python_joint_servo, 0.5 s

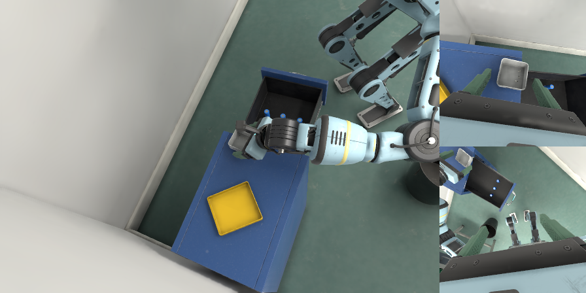R joints 163 3 -69 78 -61 115 -92, 431 29 1009, 0 0 -100, 0 -100 0, 110. L joints 97 50 -53 92 82 -61 158, 673 249 656, 41 -50 -76, -78 -62 -1, 88. Torso joints 158. Camera 710 678 1562, 4 -44 -90, -91 36 -22
right.servo_j([2.851, 0.052, -1.212, 1.363, -1.058, 2.010, -1.611])
right.gripper.move(0.110)
left.servo_j([1.701, 0.881, -0.922, 1.602, 1.439, -1.068, 2.766])
left.gripper.move(0.088)
torso.move(0.158)

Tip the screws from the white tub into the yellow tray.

left.servo_j([1.683, 0.865, -0.927, 1.581, 1.428, -1.048, 2.748])
